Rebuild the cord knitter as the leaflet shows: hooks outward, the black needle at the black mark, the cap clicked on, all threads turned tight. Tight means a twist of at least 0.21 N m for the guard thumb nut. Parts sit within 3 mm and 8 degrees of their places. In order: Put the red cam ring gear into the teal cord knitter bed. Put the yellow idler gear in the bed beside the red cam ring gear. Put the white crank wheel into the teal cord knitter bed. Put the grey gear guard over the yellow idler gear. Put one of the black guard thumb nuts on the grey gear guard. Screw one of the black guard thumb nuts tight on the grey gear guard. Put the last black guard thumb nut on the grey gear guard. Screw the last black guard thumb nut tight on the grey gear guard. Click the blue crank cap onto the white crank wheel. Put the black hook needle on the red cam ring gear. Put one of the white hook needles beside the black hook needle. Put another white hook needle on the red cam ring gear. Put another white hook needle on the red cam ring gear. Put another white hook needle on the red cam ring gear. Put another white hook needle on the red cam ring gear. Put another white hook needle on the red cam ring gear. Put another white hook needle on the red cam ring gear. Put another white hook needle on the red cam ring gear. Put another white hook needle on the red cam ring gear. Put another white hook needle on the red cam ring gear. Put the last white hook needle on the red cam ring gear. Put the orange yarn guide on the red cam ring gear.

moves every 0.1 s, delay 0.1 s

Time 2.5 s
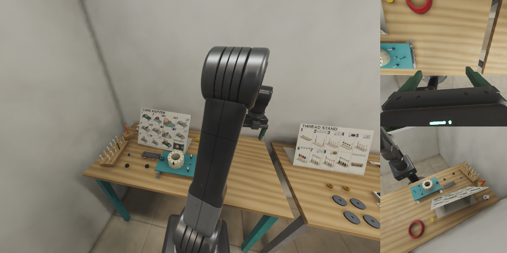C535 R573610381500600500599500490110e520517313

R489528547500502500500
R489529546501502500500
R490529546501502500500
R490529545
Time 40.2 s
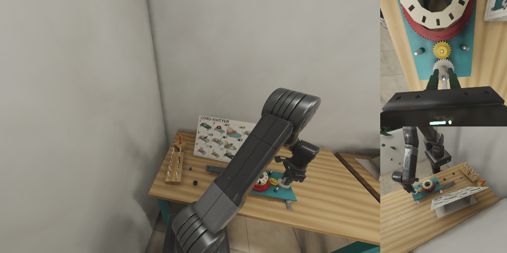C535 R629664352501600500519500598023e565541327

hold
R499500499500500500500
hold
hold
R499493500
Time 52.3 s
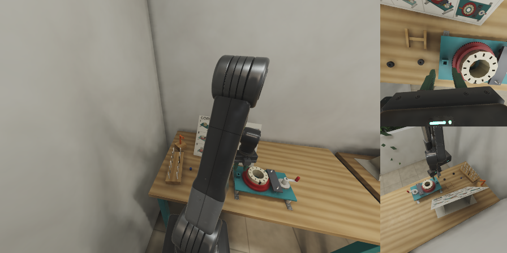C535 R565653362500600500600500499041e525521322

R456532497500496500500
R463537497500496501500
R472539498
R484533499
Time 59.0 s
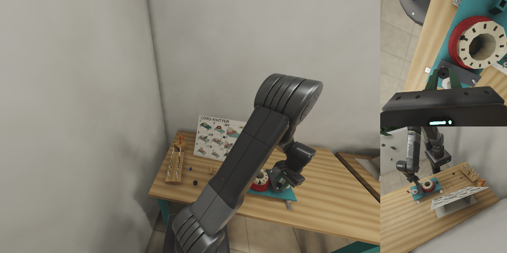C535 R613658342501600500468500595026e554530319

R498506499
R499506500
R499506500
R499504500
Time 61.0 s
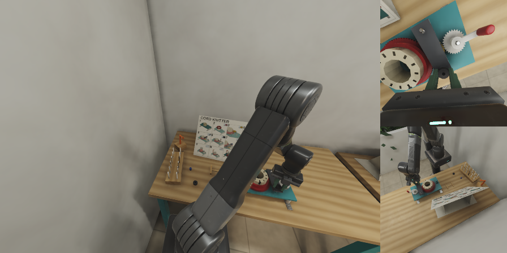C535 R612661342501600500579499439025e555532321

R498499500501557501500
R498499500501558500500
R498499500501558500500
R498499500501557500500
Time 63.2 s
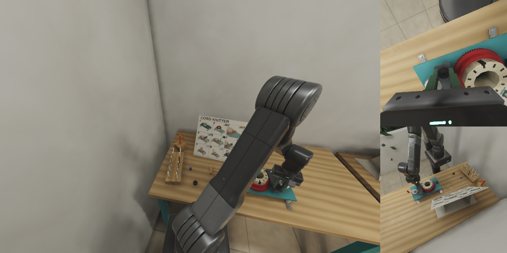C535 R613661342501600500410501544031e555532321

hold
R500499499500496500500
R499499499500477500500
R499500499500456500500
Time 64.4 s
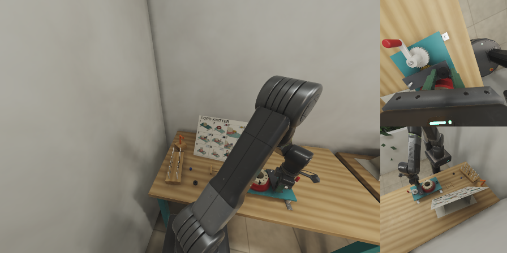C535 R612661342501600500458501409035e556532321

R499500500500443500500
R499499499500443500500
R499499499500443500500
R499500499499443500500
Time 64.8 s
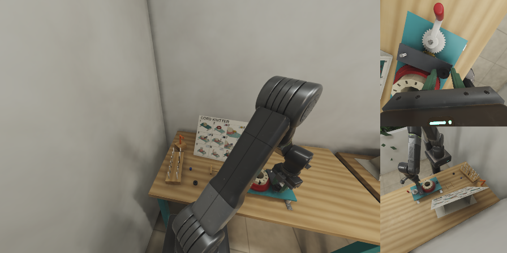C535 R612662342500600500540500409035e556532321

R499500500499442499500
R499500500500442499500
R499499499500443500500
R500499499500443500500
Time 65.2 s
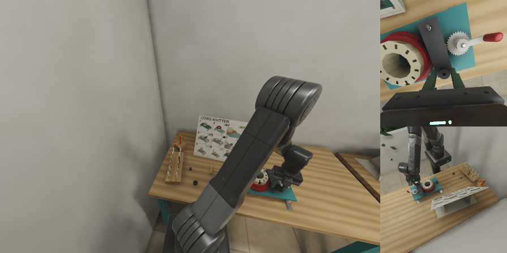C535 R612662342501600500595499470035e556532321

R500500500500443500500
R499500500499443500500
R499500500499442499500
R499500500500442499500
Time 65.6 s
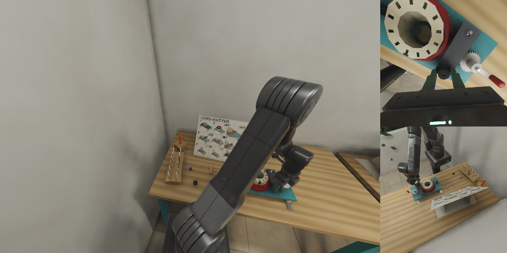C535 R613662342500600500586500551035e556532321

R499499499500443500500
R500499499500443500500
R500500500500443500500
R499500500500446500465
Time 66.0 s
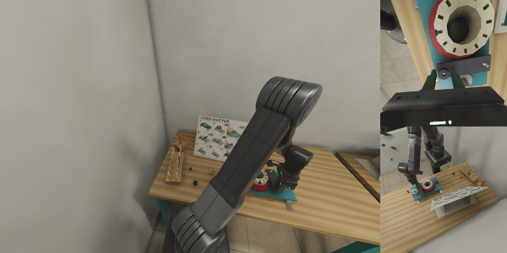C535 R613662342500600500519500598035e556532321

R498499500500466500500
R499499499500487499500
hold
hold
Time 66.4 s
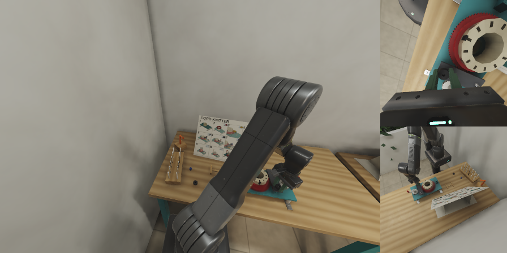C535 R613662342500600500468500595026e556532321

R499499500500501500500
hold
hold
R499499500500523500500
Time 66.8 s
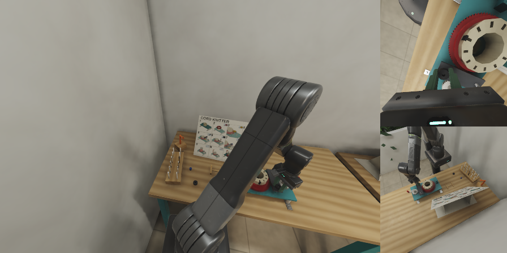C535 R613662342501600500468500595025e556532321

R499499499500547500500
R499499499500557500500
R499499499500557500500
R499499499500557500500
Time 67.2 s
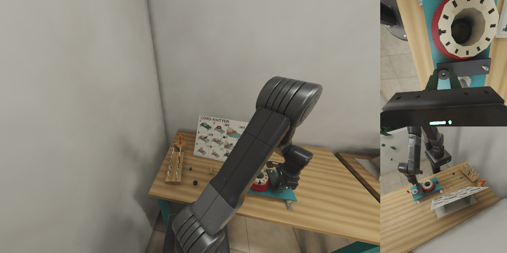C535 R613662342501600500532500595025e556532321

R499499499501558500500
R499499499501558500500
R499499499501557500500
R498499499501557500500
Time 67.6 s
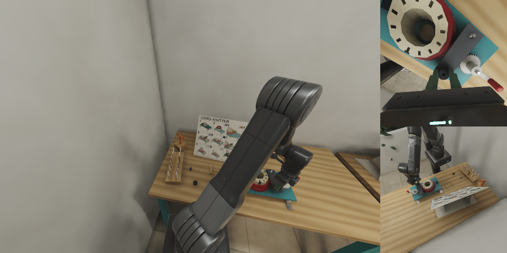C535 R613662342501600500592500539025e556532321

R498499499501558500500
R498499499501558500500
R498499499500557500500
R498499499500557500500
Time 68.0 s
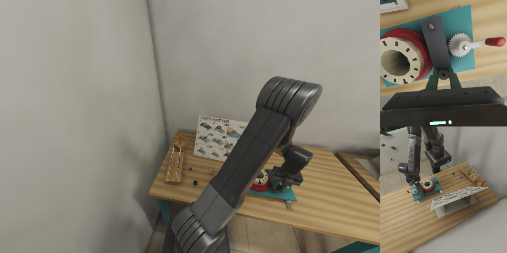C535 R613662342501600500590499457025e556532321

R498499499501558500500
R498499499501558500500
R498499499501557500500
R498499499501557500500
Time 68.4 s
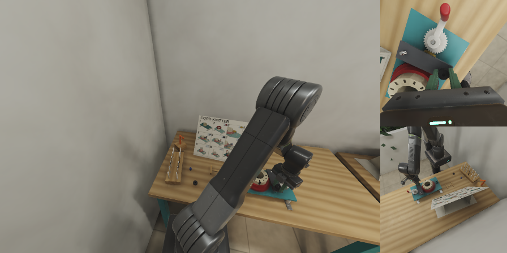C535 R613662342501600500528500404025e556532321

R498499500501557500500
R498499500501558500500
R498499500501558500500
R498499500501557500500
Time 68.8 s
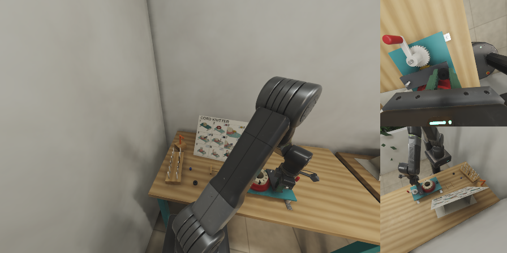C535 R613662342500600499446500416025e556533321

R498499500501557500500
R498499500501558500500
R498499500501558499500
R499498500501557499500
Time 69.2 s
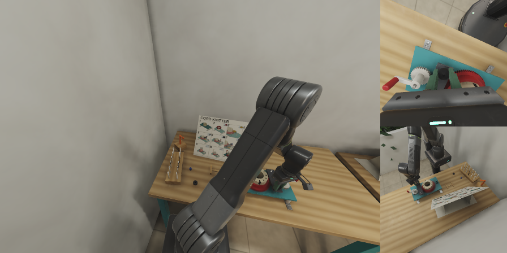C535 R613662342500600500401500484025e556533321

R499498500501553499500
R499498500501534499500
R499498500501513500500
hold
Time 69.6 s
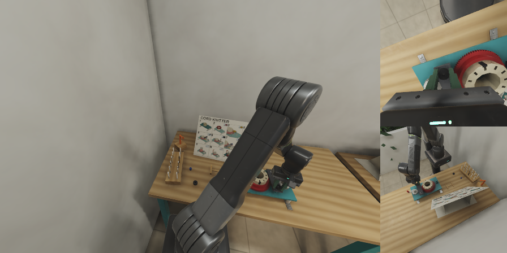C535 R613662342500600500410500544025e556533321

hold
hold
hold
R499498500500500500510
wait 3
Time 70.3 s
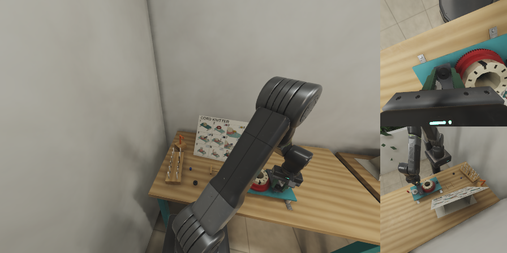C535 R613662342500600500410501544035e556533321

R498500500500488500500
R498500500500465500500
R499500499500448500500
R499499499500443500500
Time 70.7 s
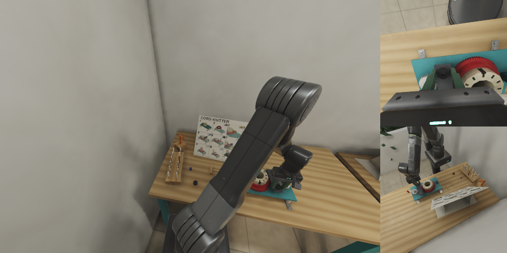C535 R612662342500600500401500512035e556532321

R499499499500443500500
R498499500500443500500
R499500499500443500500
R499500499500442499500
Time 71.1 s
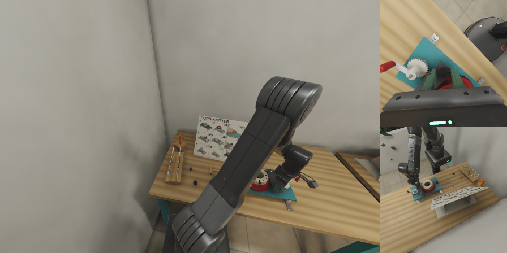C535 R612662342500600500425500434035e556532321

R499499499500442499500
R499499500499443500500
R499499500499443500500
R499499499500443500500
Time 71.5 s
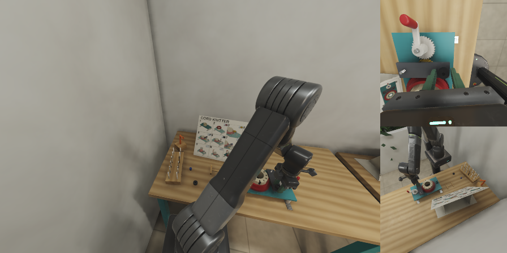C535 R612662342501600500499500400035e556532321

R499499499500443500500
R499499499500443500500
R499500499499442500500
R499499499499442499500
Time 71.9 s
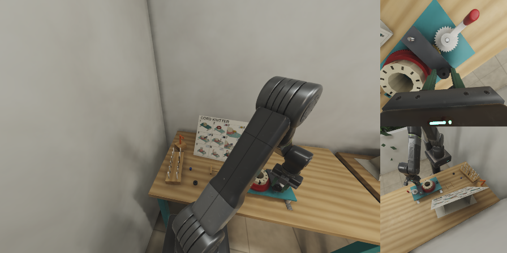C535 R612662342500600500574500433035e556532321

R499499500500443500500
R500499500500443500500
R500500499500443500500
R499500499500442499500
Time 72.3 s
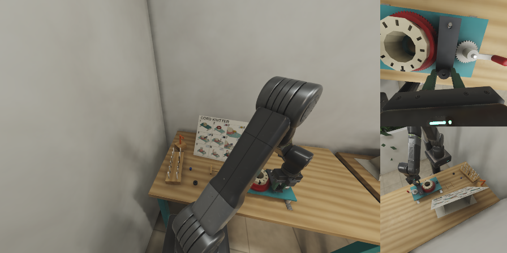C535 R613662342500600500599500511035e556532321

R499499500500442499500
R499499500499443500500
R500499500499443500500
R499499500500443500500
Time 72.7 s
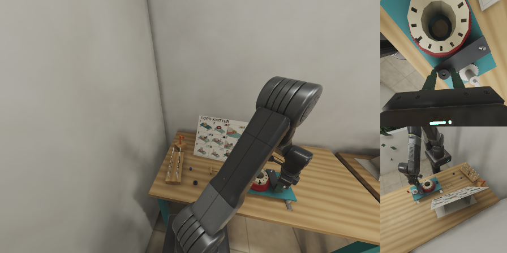C535 R613662342500600500557500582035e556532321

R499499500500443500500
R499499499500442500500
R499500499500455500465
R499499499500478499500
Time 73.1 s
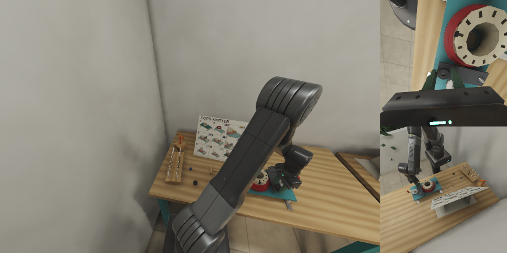C535 R613662342500600500478500598035e556533321

R499499500
hold
R499500500500500500500
hold
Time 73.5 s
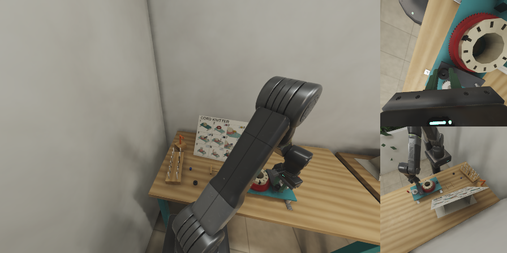C535 R613662342501600500468500595026e556532321

hold
hold
R499500500500524500500
R499500499501547500500
R499500499501556500500
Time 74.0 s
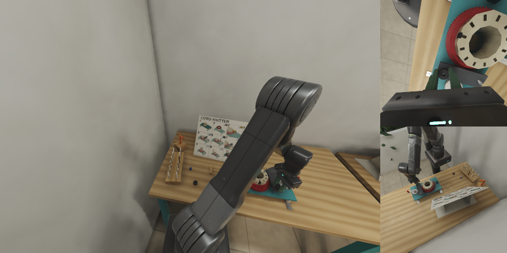C535 R613662342501600500490500600025e556532321

R499500499501557500500
R499500499501558500500
R499500499501558500500
R499499499501557500500
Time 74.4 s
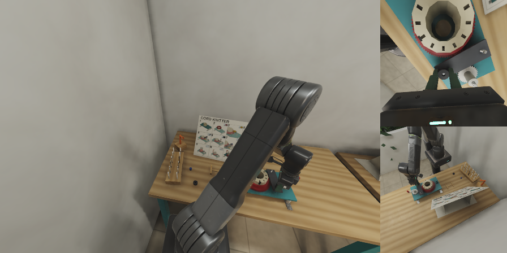C535 R613662342501600500568500574025e556532321

R499499499501557500500
R498499499501558500500
R498499499501558500500
R498499499501557500500
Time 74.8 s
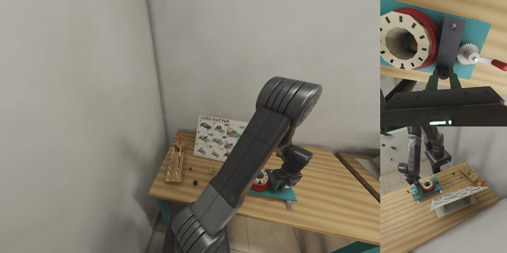C535 R613662342500600500600500498025e556532321

R498499499501557500500
R498499499501558500500
R498499499501558500500
R498499499501557500500
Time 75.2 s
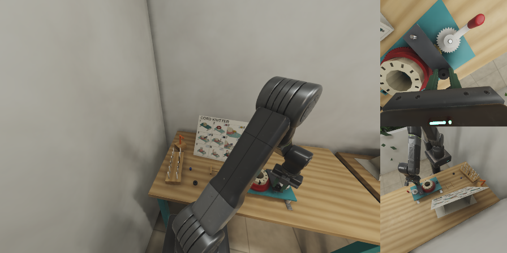C535 R613662342500600500565500424025e556532321

R498499499501557500500
R497499499501558500500
R497499500501558500500
R498499500501557500500
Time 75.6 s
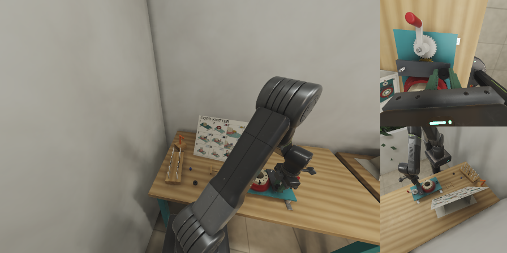C535 R613662342501600500496500400025e556532321

R498499500501557500500
R498499500501557500500
R498499500501558500500
R498499500501558500500
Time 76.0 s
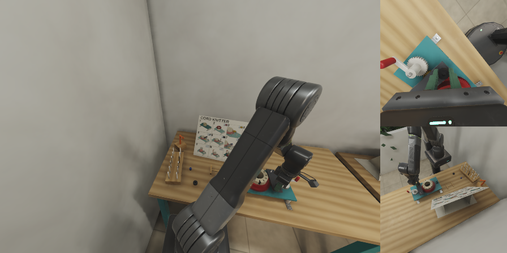C535 R613662342500600499417500444025e556533321

R498499500501557499500
R499499500501557499500
R499499500501554499500
R499499500501534499500
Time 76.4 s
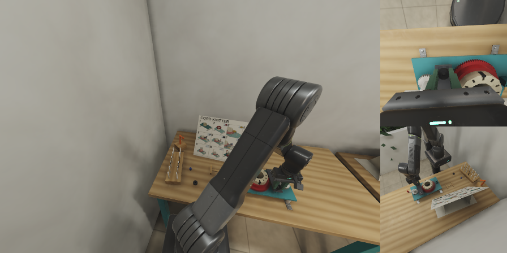C535 R613662342500600500403500525025e556533321

R499499500501513499500
hold
hold
R499499500500500500510
hold
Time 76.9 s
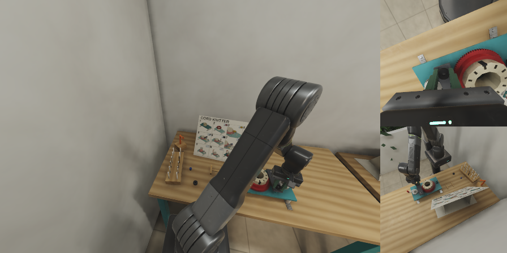C535 R613662342501600500410500545025e556532321

hold
hold
R499499500500496500500
R499499500500476500500
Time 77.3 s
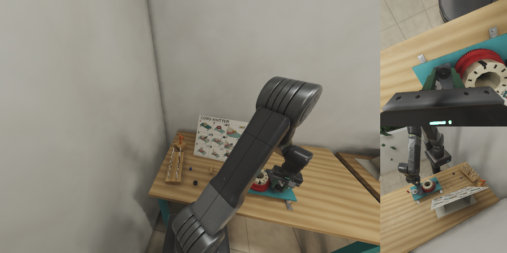C535 R613662342500600500410500544035e556533321

R498499500500455500500
R498499499500445500500
R499499499500443500500
R499499499500442499500
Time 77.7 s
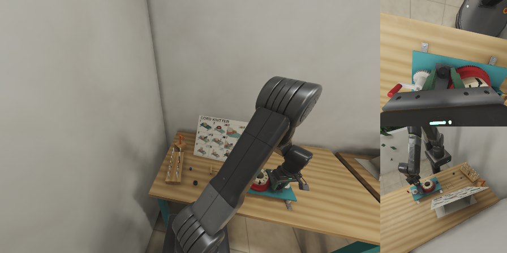C535 R612662342500600500402500481035e556532321

R499500499500442499500
R499500499500443500500
R499499500499443500500
R499499500499443500500
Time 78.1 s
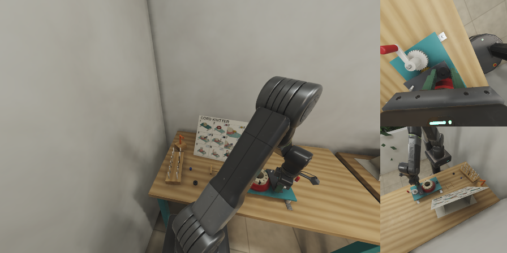C535 R612662342501600500449501414035e556532321

R499499499500443500500
R499499499500443500500
R499499499500442500500
R499500500499442500500
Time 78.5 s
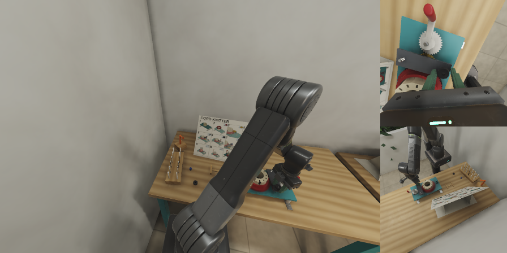C535 R612662342501600500530500405035e556532321

R500500499499443500500
R499499499500443500500
R499499499500443500500
R499499499500442499500
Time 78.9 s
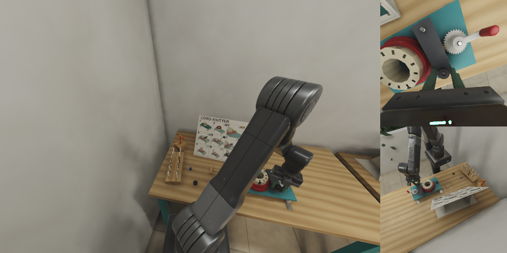C535 R612662341500600500591500460035e556532321

R499499500500442499500
R499499500500443500500
R500500500499443500500
R500500500499443500500
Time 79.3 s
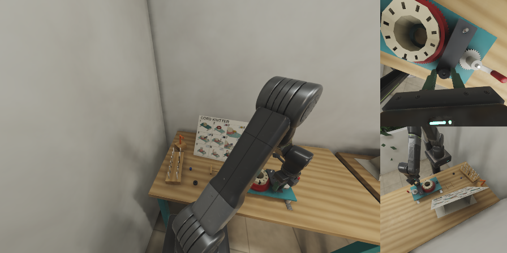C535 R613662342500600500591500542035e556532321

R499499500500443500500
R499499499500442500500
R499499499500442499500
R499499500500443499500
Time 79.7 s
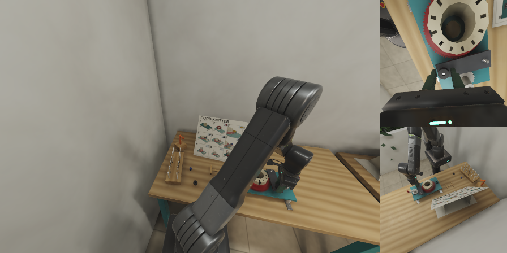C535 R613662342500600500529500596035e556533321

R499499500500447500465
R499499500500466500500
R499500499500487500500
hold
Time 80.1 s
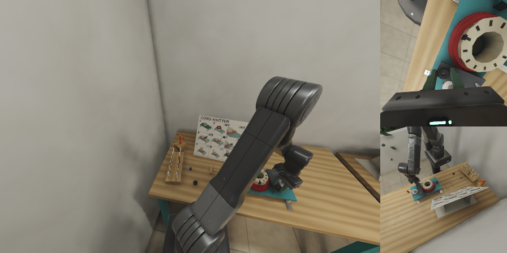C535 R613662342501600500468500595026e556532321

hold
hold
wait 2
R499499500500524500500
R499499499500547500500
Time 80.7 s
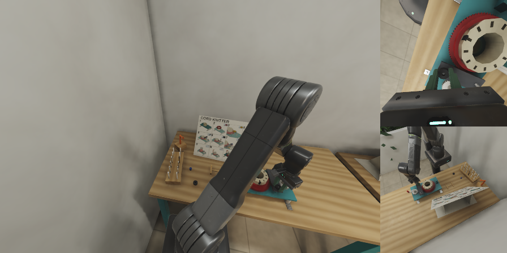C535 R613662342501600500471500596025e556532321

R499499499501556500500
R499499499501557500500
R499499499501558500500
R499499499501558500500
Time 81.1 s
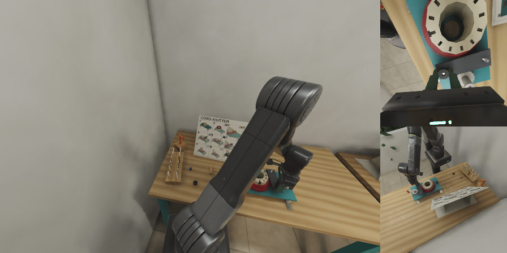C535 R613662342501600500551500586025e556532321

R499499499501557500500
R498499499501557500500
R498499499501558500500
R498499499501558500500
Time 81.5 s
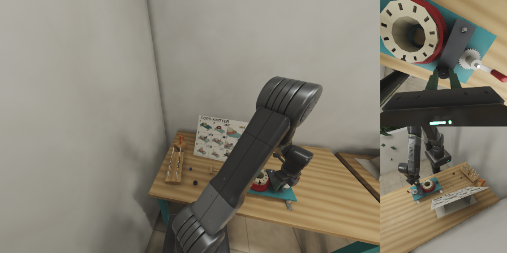C535 R613662342500600500598500519025e556532321

R498499499501557500500
R498499499501557500500
R498499499500558500500
R498499499500558500500
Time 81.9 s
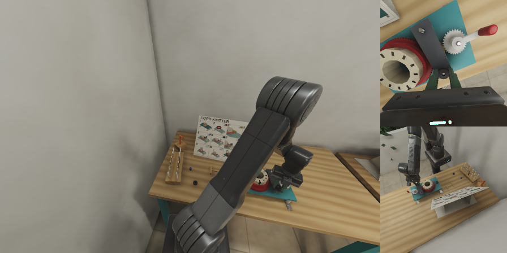C535 R613662342500600500580500439025e556532321

R498499499501557500500
R498499499501557500500
R498499500501557500500
R498499500501558500500
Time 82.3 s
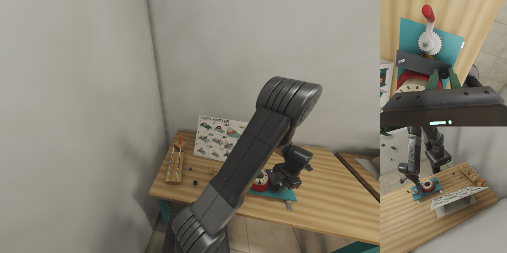C535 R613662342501600500518500402025e556532321

R498499500501558500500
R498499500501557500500
R498499500501557500500
R498499500501558500500
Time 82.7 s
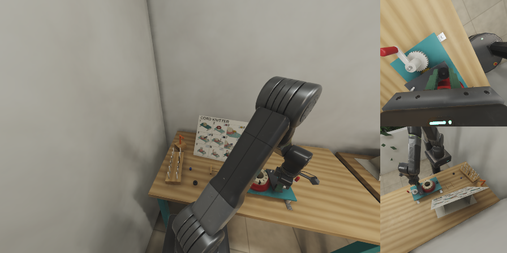C535 R612662342501600500430500428025e556532321

R498499500501558500500
R499499500501557500500
R499499500501557500500
R499498500501554500500
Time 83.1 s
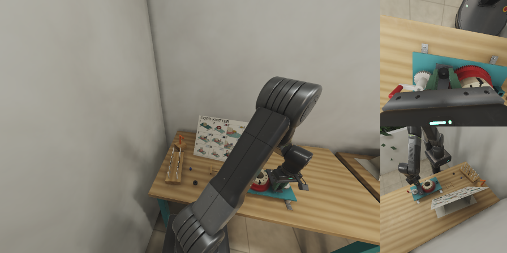C535 R613662342500600500400500505025e556533321

R499498500501534500500
R499498500501513499500
hold
hold
